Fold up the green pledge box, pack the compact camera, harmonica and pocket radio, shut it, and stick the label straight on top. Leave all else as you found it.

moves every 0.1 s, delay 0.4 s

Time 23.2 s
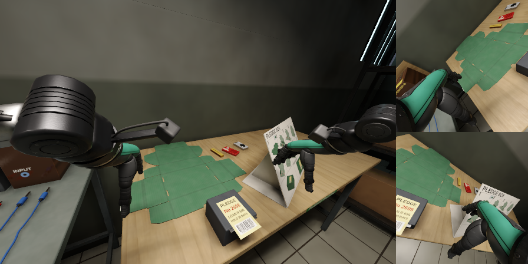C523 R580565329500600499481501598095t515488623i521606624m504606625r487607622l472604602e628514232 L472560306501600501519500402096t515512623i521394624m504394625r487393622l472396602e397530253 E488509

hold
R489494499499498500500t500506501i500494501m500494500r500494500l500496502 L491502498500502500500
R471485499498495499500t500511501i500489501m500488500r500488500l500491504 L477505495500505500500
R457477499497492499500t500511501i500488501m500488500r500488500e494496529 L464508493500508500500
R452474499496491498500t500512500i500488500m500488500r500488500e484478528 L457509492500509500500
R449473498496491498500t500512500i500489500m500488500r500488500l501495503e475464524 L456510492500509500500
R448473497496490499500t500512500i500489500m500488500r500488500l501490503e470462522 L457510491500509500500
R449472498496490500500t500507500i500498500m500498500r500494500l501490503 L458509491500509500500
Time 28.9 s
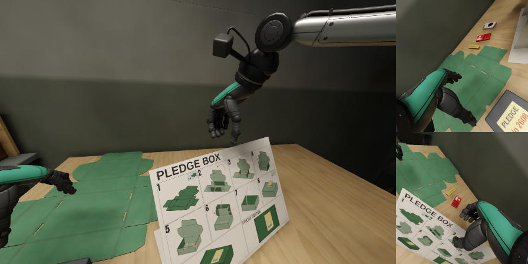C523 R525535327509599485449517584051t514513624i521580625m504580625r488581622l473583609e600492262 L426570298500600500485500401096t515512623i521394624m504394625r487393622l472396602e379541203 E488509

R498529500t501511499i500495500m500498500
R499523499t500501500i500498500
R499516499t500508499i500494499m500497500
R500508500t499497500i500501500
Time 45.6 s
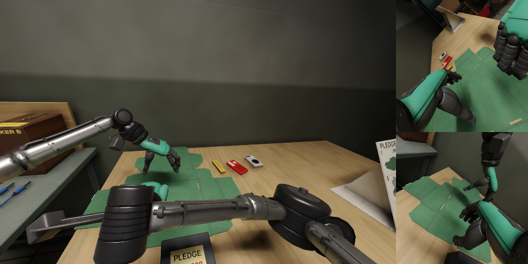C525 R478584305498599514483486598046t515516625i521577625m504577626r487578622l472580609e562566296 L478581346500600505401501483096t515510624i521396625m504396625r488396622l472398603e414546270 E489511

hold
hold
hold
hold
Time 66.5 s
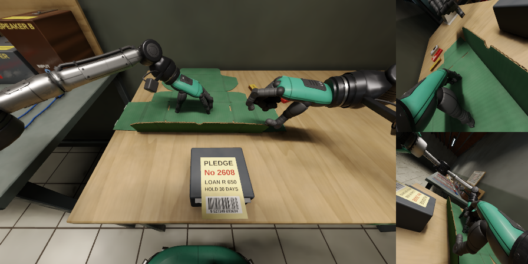C550 R541557307446583510419445518028t516517607i516577608m506543574r490540566l479539559e632535230 L502580342503600508400503500096t511513622i521397625m503396624r488396622l472398603e417535283 E500530

R500513511e498502509
R504499519500500500500
R504492524
R502493524
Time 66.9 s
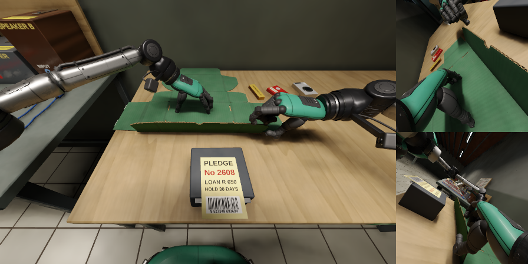C550 R544567305443582505419442508028t516517607i516577608m506543574r490540566l479539559e631537232 L502580342503600508400503500096t511513622i521397625m503396624r488396622l472398603e417535283 E500530

R497493525
R493493526
R486494525
R483495521
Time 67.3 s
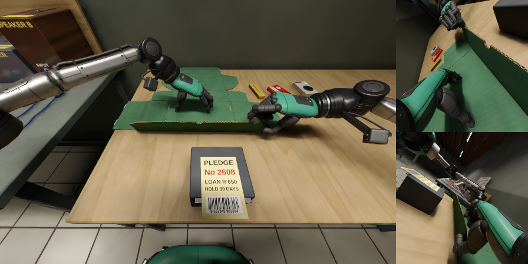C550 R545568311443582505419442507028t516517607i516577608m506543574r490540566l479539559e630538236 L502579341503600508400503500096t511513622i521397625m503396624r488396622l472398603e417534282 E500530

R487498514500500500500
hold
Rt499501500
hold
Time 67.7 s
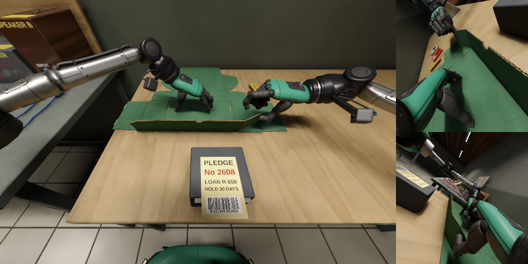C550 R542565320443582505418443508028t516516607i516577608m506543574r490540566l479539559e627541245 L502579341503600508400503500096t511513622i521397625m503396624r488396622l472398603e417534282 E500530

hold
hold
R500502503
R500503505
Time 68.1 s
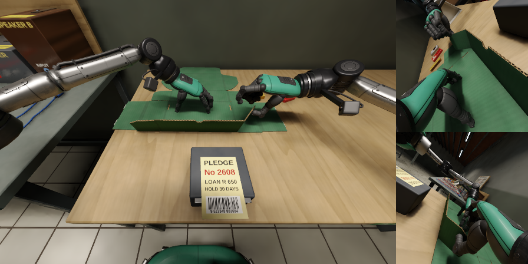C550 R539564323443582505418443507028t516516607i516577608m506543574r490540566l479539559e625541249 L502579341503600508400503500096t511513622i520397625m503396624r488396622l472398603e417534282 E500530

R500504505
hold
hold
R499502503
hold
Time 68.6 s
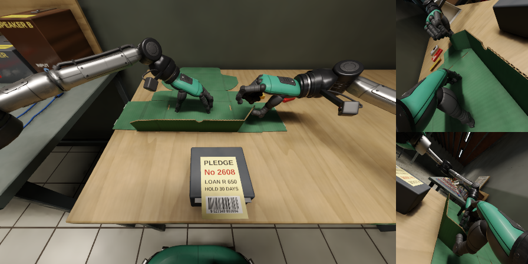C550 R539564323443582505418443507028t516517607i516577608m506543574r490540566l479539559e625541249 L502579341503600508400503500096t511513622i521397625m503396624r488396622l472398603e417534282 E500530

R493502506t500500499
R482502510
R474504512499500500500
R471508511e488503518
R471512506t500499500e490503514
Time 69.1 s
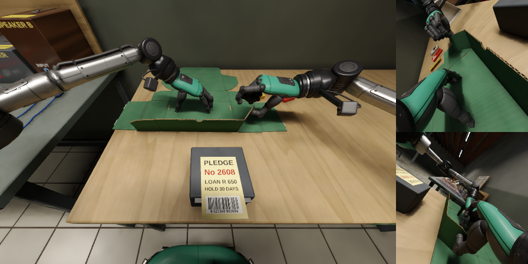C550 R539564324443582505418443507028t516517607i516577608m506543574r490540566l479539559e625542249 L502579341503600508400503500096t511513622i521397625m503396624r488396622l472398603e417534282 E500530

R473513501e492504510
R477514496e495505505
R481514493e498505502
R485513491e500504499
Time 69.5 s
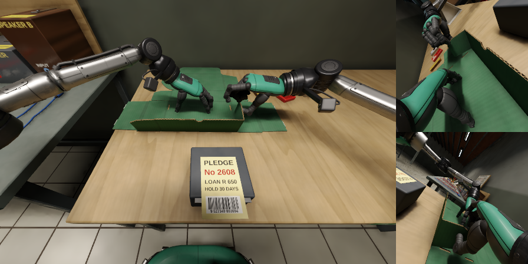C550 R530566327443582505418443508027t516517606i516577608m506543574r490540566l479539559e621543255 L502579341503600508400503500096t511513622i521397625m503396624r488396622l472398603e417534282 E500530

R489511490t500499500
R492508491
R495509491
R497507493
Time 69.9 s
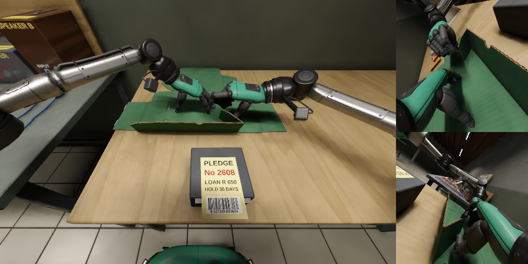C550 R520571325443582505418443508028t516517607i516577608m506543574r490540566l479539559e618545258 L502579342503600508400503500096t511513622i521397625m503396624r488396622l472398603e417535283 E500530

R498505496
R499504498
R499504500
hold
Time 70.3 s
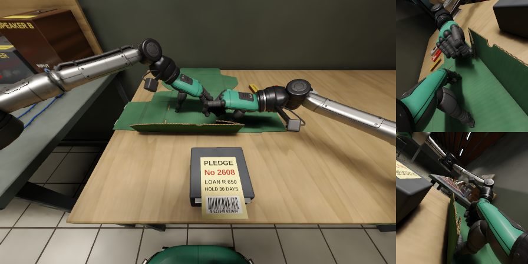C550 R516574320443582505418443508028t516516607i516577608m506543574r490540566l479539559e619546257 L502579342503600508400503500096t511513622i521397625m503396624r488396622l472398603e417535283 E500530

hold
Rt502499500
R501495505499500499500t503499500
R503479511499499497500
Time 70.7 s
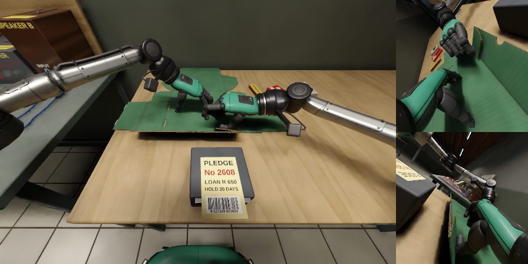C550 R516575318443582505418443507028t514516607i516577608m506543574r490540566l479539559e620546256 L502579342503600508400503500096t511513622i521397625m503396624r488396622l472398603e417535283 E500530

R506466516499499495500
R509461518499499494500t501500500e495478512
R518467519499499493500t499501500e497479508
R529476519499499493500e499484504
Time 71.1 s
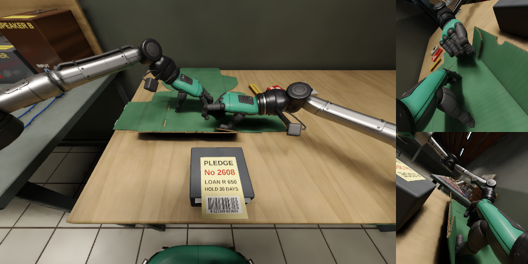C550 R516574318444583505418444508029t515516607i516577608m506543574r490540566l479539559e620546256 L502579342503600508400503500096t511513622i521397625m503396624r488396622l472398603e417535283 E500530

R538487518499499493500e502489499
R542494517500499493500e503492497
R544500516500499493500e502494498
R545504515499498493500e502495497
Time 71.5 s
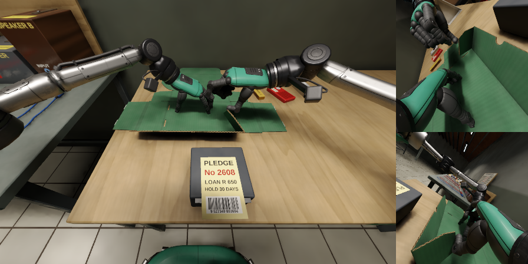C550 R521559325451587504413451507029t517516607i516577608m506543574r490540566l479539559e618538261 L502579342503600508400503500096t511513622i521397625m503396624r488396622l472398603e417535283 E500530

R544507515499498493500
R544511515499499493500
R543514515499499492500
R543516515499499492500
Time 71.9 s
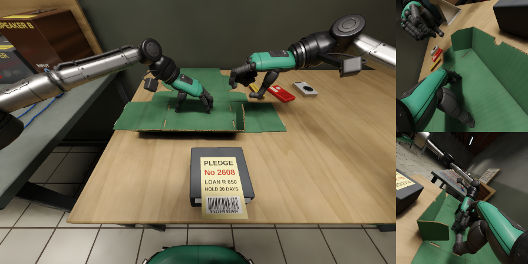C550 R538555331460592503408460505028t516517607i516577608m506543574r490540566l479539559e619534260 L502579342503600508400503500096t511513622i521397625m503396624r488396622l472398603e417535283 E500530

R540520514499499492500
R535529512499499492500e497500504
R525536509499499493500e497502503
R513538506500499494500
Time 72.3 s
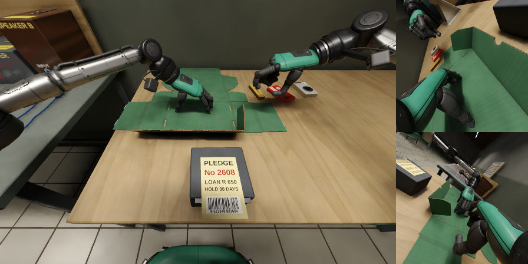C550 R558558336469595502405469504028t516517607i516577608m506543574r490540566l479539559e619534260 L502579342503600508400503500096t511513622i521397625m503396624r488396622l472398603e417535283 E500530

R505535503500499494500
R502530502499499495500
R501521502499500497500
hold
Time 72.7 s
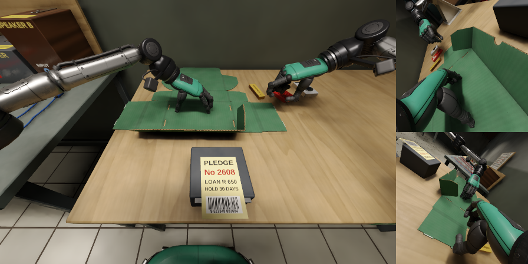C550 R573569340479598500402479503028t516517607i516577608m506543574r490540566l479539559e618534262 L502579342503600508400503500096t511513622i521397625m503396624r488396622l472398603e417535283 E500530

R500504502
hold
hold
hold
